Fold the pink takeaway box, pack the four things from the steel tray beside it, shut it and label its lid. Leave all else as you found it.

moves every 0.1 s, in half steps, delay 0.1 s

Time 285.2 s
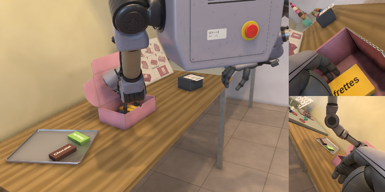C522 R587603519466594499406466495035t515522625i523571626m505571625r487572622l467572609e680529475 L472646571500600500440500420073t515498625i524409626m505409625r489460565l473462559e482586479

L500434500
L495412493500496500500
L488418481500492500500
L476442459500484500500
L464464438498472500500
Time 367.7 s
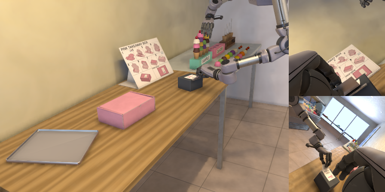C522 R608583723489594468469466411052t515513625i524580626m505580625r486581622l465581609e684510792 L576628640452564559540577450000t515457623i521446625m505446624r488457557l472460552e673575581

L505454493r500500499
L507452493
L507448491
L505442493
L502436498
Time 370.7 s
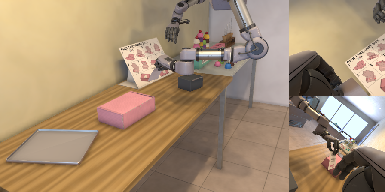C522 R543583693489594468469466411052t515513625i524580626m505580625r486581622l465581609e619510762 L513604608452564560540577450000t515458623i521447625m505446624r488457556l472460551e619569545

hold
Lm500504499
hold
hold
L474502473500496500500
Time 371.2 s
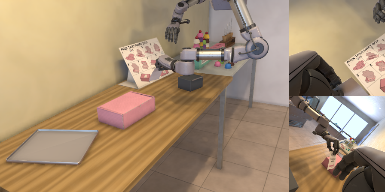C522 R543583693489594468469466411052t515513625i524580626m505580625r486581622l465581609e619510762 L513604608452564559540577450000t515458623i521448625m505446625r488457556l472460551e620569545

L447504446500492500500
L428504429500490500500
L431506432500488500500
L433508434500488500500
L433508432500488500500
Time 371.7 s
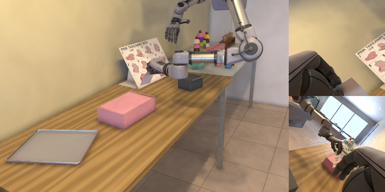C522 R543583693489594468469466411052t515513625i524580626m505580625r486581622l465581609e619510762 L499605594447564556544577453000t515458623i521448625m505446625r488457556l472460551e608568531

L432506430500490500500
L433506432498490500500
L433506432498488500500
L435506434500488500500
L435506434500488500500
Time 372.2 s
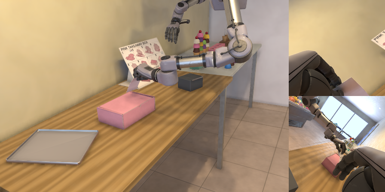C522 R543583693489594468469466411052t515513625i524580626m505580625r486581622l465581609e619510762 L480607574442564550549576458000t515458623i521448625m505446625r488457556l472460551e590563518

L435506438500490500500
L459504461500494500500
L484502484
hold
hold
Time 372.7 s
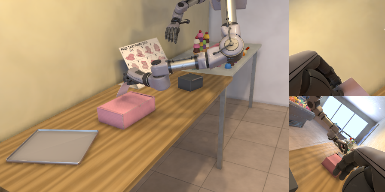C522 R543583693489594468469466411052t515513625i524580626m505580625r486581622l465581609e619510762 L471608565440564547551576460000t515458623i521448625m505446625r488457556l472460551e583562516

hold
hold
L502500502
L502500502
hold
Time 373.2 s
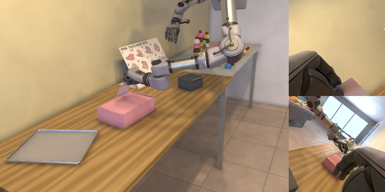C522 R543583693489594468469466411052t515513625i524580626m505580625r486581622l465581609e619510762 L471608566440564547551576460000t515458623i521448625m505446625r488457556l472460551e583562516

hold
L498518500
L498534500
L505538495
L514536486
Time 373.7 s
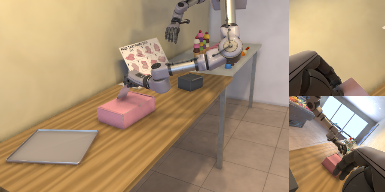C522 R543583693489594468469466411052t515513625i524580626m505580625r486581622l465581609e619510762 L471612566440564547551577460000t515458623i521448625m505446625r488457556l472460551e582564518

L522538481
L522540483
L519538488
L515538488502500502500
L513540488507500507500
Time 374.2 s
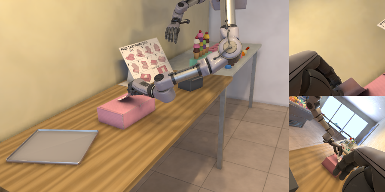C522 R543583693489594468469466411052t515513625i524580626m505580625r486581622l465581609e619510762 L476622562440564547551577460000t515458623i521448625m505446625r488457556l472460551e582565520

L511538491510500513500
L505522495507500511500
hold
hold
hold
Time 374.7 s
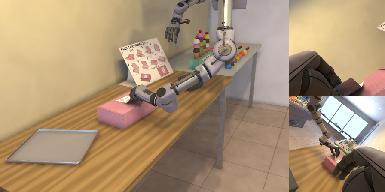C522 R543583693489594468469466411052t515513625i524580626m505580625r486581622l465581609e619510762 L478627560435557550545582465000t514458623i521448625m505446625r488457556l472460551e578568525

L497498504490500487500t501496499i500504498m500502499
L491492509481500476500t501500500i500501500m500501500
L489488511478500471500t500501500i500499500m500499500
L489488511478500471500t500501500
L489490509479500475500t500501500i500499500m500498500
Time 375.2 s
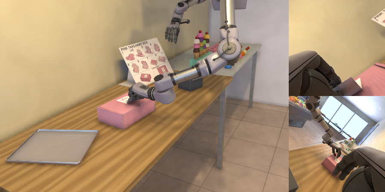C522 R543583693489594468469466411052t515513625i524580626m505580625r486581622l465581609e619510762 L477627562446573543557569455000t514459623i521447625m505445625r488457556l472460551e582566522

L491490509479500477500t501501500i500498500m500498500
L491494507479498475500t501506500i500495500m500495500
L491498507478498473500t501512500i501490500m500492500r500502505l500502504
L491502507476498473500t501518500i501488500m500489500r500501505l500501504
L491506505476500471500t501520500i501487500m500488500r500501505l500501505
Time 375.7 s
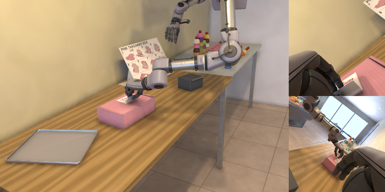C522 R543583693489594468469466411052t515513625i524580626m505580625r486581622l465581609e619510762 L475626563465589528570545445014t514468623i522439625m505438625r488459558l473461553e585570528

L493508505476500469500t502518500i501491500m500491500r500501505l500501504
L493508505476498469500t502513499r500501505l500501504
L493506507476498471500t501507500
L493508507476500471500t501502500
L495510505476500471500t501499501
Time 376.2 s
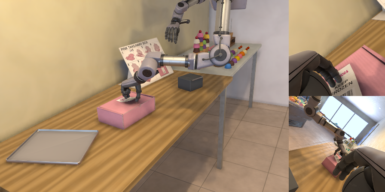C522 R543583693489594468469466411052t515513625i524580626m505580625r486581622l465581609e619510762 L474628563490599508578513439046t515489623i523428625m505428625r489460566l473462559e578575540

L495512505476500471500t501496501
L497508504481500476500t500495501
L499504504488500487500t500499500m500501500
Lt500494500i500502500m500503499r500500499l500500499
Lt500488499i500505500m500506499r500500497l500500497
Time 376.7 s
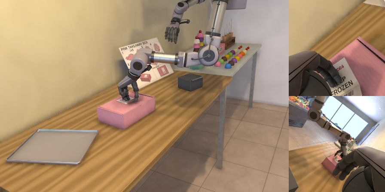C522 R543583693489594468469466411052t515513625i524580626m505580625r486581622l465581609e619510762 L473629564508599493579490439042t516485624i523428625m505428625r489460566l473462559e567576551

Lt500486498i500506499m500506498
L502502500t500490499i500502500m500502500l500500499
L500500500t500503501i501490501m500490501r500500501l500500501
L502500498t500517501i502479501m500478502r500500503l500500503
L503502496t500520501i502478501m500477501
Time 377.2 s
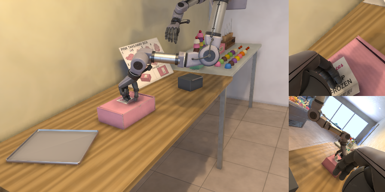C522 R543583693489594468469466411052t515513625i524580626m505580625r486581622l465581609e619510762 L474629563508599493579489439036t515479624i523428625m505428625r489460564l473462557e568576551

L507502495t500521500i502479500
L509506495t499516499i502484499m500489500
L508506497t499504499i501488498
L506506497t500498500i501491498
L508504497
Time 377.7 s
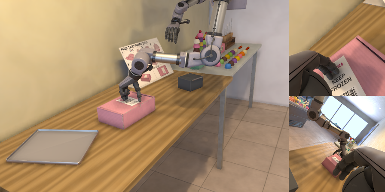C522 R543583693489594468469466411052t515513625i524580626m505580625r486581622l465581609e619510762 L475629562508599493579490439080t515501624i525403625m505408625r489460566l473462559e569576549

L508504497i500503501
L508504497t500499500i499507501
L508504497i499507501m500501501
L509504495m500502501
L509504495m500503501
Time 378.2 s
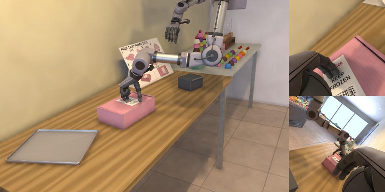C522 R543583693489594468469466411052t515513625i524580626m505580625r486581622l465581609e619510762 L476629562507600493579490439077t515498624i525407625m505404625r489460566l473462559e570576548

L504494498504500503500m500504501
L495476505512500513500m500505501
L482470514512502515500m500502500
L469482524507502509500
L467500528505500505500
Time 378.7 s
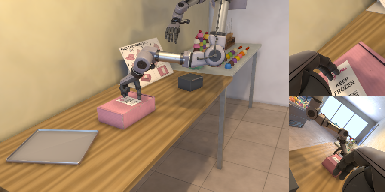C522 R543583693489594468469466411052t515513625i524580626m505580625r486581622l465581609e619510762 L473625564500600500579500438074t515498624i525408625m505409626r489460566l473462560e571576546

L476516519m500499500
L489528507502500504500
L496532502502500504500
L500526502
hold
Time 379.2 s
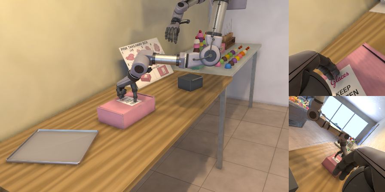C522 R543583693489594468469466411052t515513625i524580626m505580625r486581622l465581609e619510762 L469630567497600502579504439075t515498624i525408625m505408625r489460566l473462560e569576549

L502506500500500500500
Lm500499500
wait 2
L509470495500500498500t499502500i500498500m500496500
L515436488498500496500t499506500i501494500m500491500
L523418479t500509500i501491500m500490500
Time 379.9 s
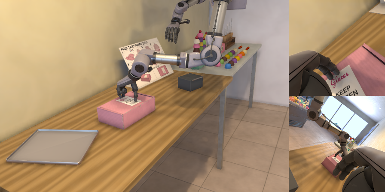C522 R543583693489594468469466411052t515513625i524580626m505580625r486581622l465581609e619510762 L470626566498600502579503439078t515500624i525407625m505407625r489460566l473462560e569576549

L533426472502500504500t500510499i501493501m500490500
L549436461509500509500t501508499i500496500m500493500
L558444452512500513500i500495499
L562446450512500515500m500498500
L560446452514500516500
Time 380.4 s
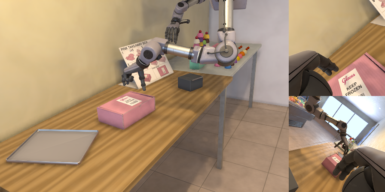C522 R543583693489594468469466411052t515513625i524580626m505580625r486581622l465581609e619510762 L481609557491599506579511439096t515512623i526396625m505394625r489460566l473462560e581570528

L560446452514500516500
L556452452512500515500
L537468473509502509500
hold
hold
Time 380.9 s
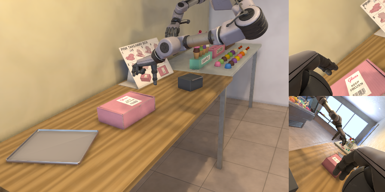C522 R543583693489594468469466411052t515513625i524580626m505580625r486581622l465581609e619510762 L493597548480597515576525440096t515512623i526394624m505394625r489460566l473462560e591535493

L500500500
hold
hold
hold
hold
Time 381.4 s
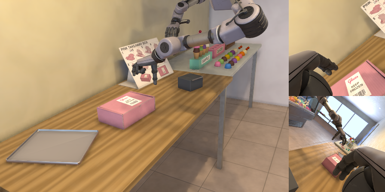C522 R543583693489594468469466411052t515513625i524580626m505580625r486581622l465581609e619510762 L493597548480597516576525440096t515512623i526394624m505394625r489460566l473462560e591533492

hold
hold
hold
hold
hold
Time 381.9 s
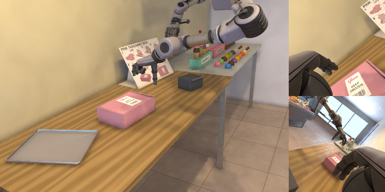C522 R543583693489594468469466411052t515513625i524580626m505580625r486581622l465581609e619510762 L493597548480597516576525440096t515512623i526394624m505394625r489460566l473462560e591533492

hold
hold
hold
hold
hold
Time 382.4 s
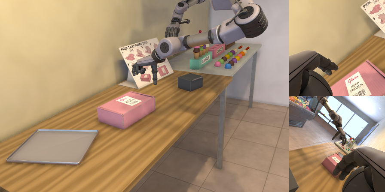C522 R543583693489594468469466411052t515513625i524580626m505580625r486581622l465581609e619510762 L493597548480597516576525440096t515512623i526394624m505394625r489460566l473462560e591533492

done
